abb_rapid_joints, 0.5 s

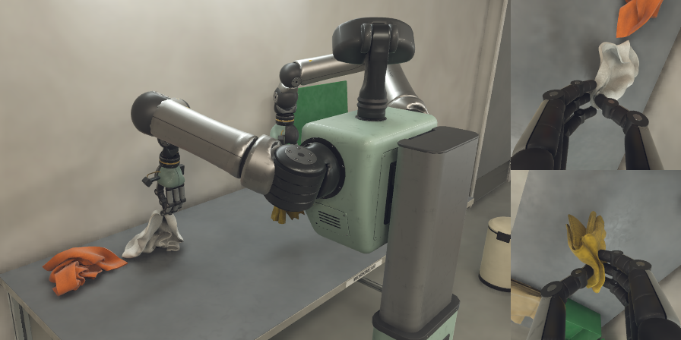R joints 129 39 -121 112 -74 26 120, 494 -214 268, -1 0 -100, 78 63 0, 8, tips 0 -11 143, 23 11 145, 0 15 147, -23 9 145. L joints 108 22 -115 82 -70 12 -28, 639 148 185, 14 0 -99, 99 4 14, 5, tips 0 7 143, 23 -8 145, 0 -15 147, -23 -4 144. Torso joints 746. Base. Camera -531 963 814, 66 -67 -34, -71 -70 2
T_ROB_R: MoveAbsJ [128.9,38.6,-121.2,112.1,-74.0,25.8,119.8], vmax, fine, tool0;
T_ROB_R: g_MoveTo 7.8;
T_ROB_R: Set_thumb [0.0,-10.7,143.1];
T_ROB_R: Set_index [23.0,10.6,145.1];
T_ROB_R: Set_middle [0.0,14.8,146.7];
T_ROB_R: Set_ring [-23.0,9.3,145.0];
T_ROB_L: MoveAbsJ [108.2,22.5,-114.9,82.0,-70.3,11.9,-27.9], vmax, fine, tool0;
T_ROB_L: g_MoveTo 4.6;
T_ROB_L: Set_thumb [0.0,7.4,142.6];
T_ROB_L: Set_index [23.0,-8.1,145.2];
T_ROB_L: Set_middle [0.0,-14.9,147.3];
T_ROB_L: Set_ring [-23.0,-4.5,143.6];
Set_torso [745.7];
Set_base [0.0,0.0,0.0];

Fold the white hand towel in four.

T_ROB_R: MoveAbsJ [129.0,38.6,-121.1,112.1,-74.1,25.8,119.8], vmax, fine, tool0;
T_ROB_R: g_MoveTo 0.0;
T_ROB_R: Set_thumb [0.0,-0.9,138.8];
T_ROB_R: Set_index [23.0,5.9,143.4];
T_ROB_R: Set_middle [0.0,6.3,144.1];
T_ROB_R: Set_ring [-23.0,5.5,144.2];
T_ROB_L: MoveAbsJ [118.9,24.3,-115.6,90.5,-70.6,14.0,-22.2], vmax, fine, tool0;
T_ROB_L: g_MoveTo 0.0;
T_ROB_L: Set_thumb [0.0,-1.7,138.3];
T_ROB_L: Set_index [23.0,-4.0,143.4];
T_ROB_L: Set_middle [0.0,-4.4,143.9];
T_ROB_L: Set_ring [-23.0,-3.7,143.2];
Set_base [0.0,-0.1,0.0];
